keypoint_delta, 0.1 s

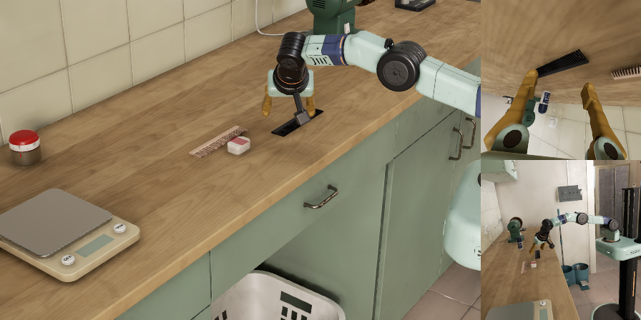R 93 697 1498, 1 79 61, -100 0 2, 77. Camera 746, 0 48 88, 100 1 0

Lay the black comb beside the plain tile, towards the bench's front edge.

R501509500
